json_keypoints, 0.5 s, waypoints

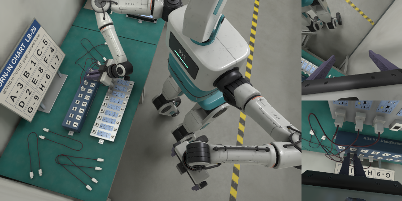R 492 -284 76, 55 -57 -61, 71 70 -1, 13. L 363 376 259, 0 0 -100, 0 100 0, 128. Base. Camera 561 436 1183, -23 -36 -91, -87 50 2
{"right": {"points": [425.6, -215.5, 149.6, 479.8, -295.3, 76.3, 503.4, -272.0, 75.9]}, "left": {"points": [363.1, 376.1, 379.3, 363.1, 450.1, 259.3, 363.1, 302.1, 259.3]}, "base": [0.0, 0.0, 0.000]}

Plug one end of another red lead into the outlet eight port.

{"right": {"points": [418.8, -209.0, 159.9, 468.5, -293.0, 86.5, 500.5, -261.5, 85.8]}, "left": {"points": [362.9, 376.1, 379.3, 362.9, 450.1, 259.3, 362.9, 302.1, 259.3]}, "base": [-0.1, 0.0, 0.000]}
